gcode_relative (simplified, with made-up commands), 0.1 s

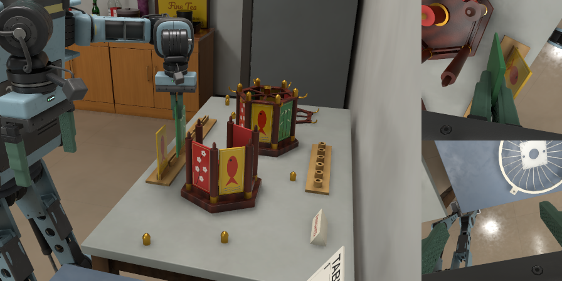R 412 -380 371, 0 0 -100, 0 -100 0, 110. L 408 204 235, 0 1 -100, -97 -23 -1, 4. Base. Camera 838 -898 690, -26 87 -42, 96 29 0

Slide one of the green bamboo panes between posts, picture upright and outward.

T2 G91 G1 X6.3 Y-1.5 Z-17.4 A0.1 B0.1 C-4.2 S0.1
